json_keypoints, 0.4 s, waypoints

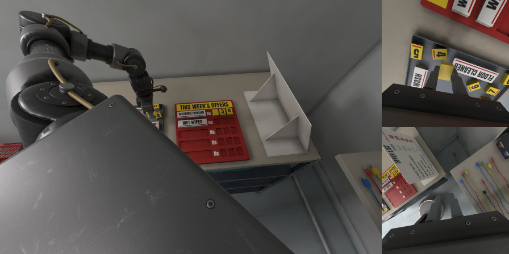R 623 -274 471, 23 19 -96, 47 -88 -6, 20. L 316 531 69, 0 0 -100, -56 -83 0, 29. Base. Head 44 58. Camera 99 48 719, 38 37 -84, 70 -72 0
{"right": {"points": [595.3, -296.0, 585.4, 613.5, -256.0, 471.9, 632.3, -291.4, 469.5]}, "left": {"points": [315.1, 531.6, 188.9, 302.1, 511.1, 68.8, 329.2, 551.6, 68.9]}, "base": [0.0, 0.0, 0.000], "head": [0.770, 1.007]}

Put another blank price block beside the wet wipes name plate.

{"right": {"points": [596.3, -296.0, 585.0, 614.4, -255.9, 471.6, 633.2, -291.4, 469.2]}, "left": {"points": [387.7, 451.3, 195.7, 385.2, 431.0, 75.7, 390.7, 471.5, 75.7]}, "base": [0.1, 0.1, 0.000], "head": [0.767, 1.006]}
